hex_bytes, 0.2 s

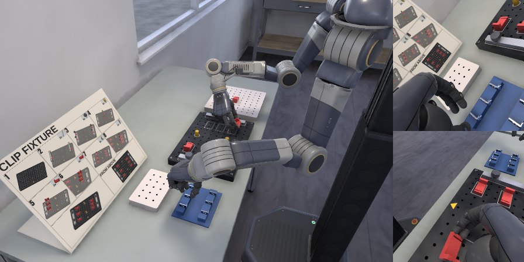R 166 666 972, 51 86 2, -20 14 -97, 41, tips 15 19 124, 24 74 125, 7 75 125, -10 41 58, -21 41 53. L -17 628 568, 0 100 0, 70 0 -72, 20, tips 15 -29 124, 24 -64 125, 6 -64 125, -10 -40 66, -22 -39 59. Base. Camera 709, 1 59 81, 100 -1 0

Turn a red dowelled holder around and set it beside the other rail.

7F18128037EE65E87BB9880C80C8088008008008008008007F48097ED7FA8147E2800800800800800800CB7800800800800800800800800800800800800800800800800800800
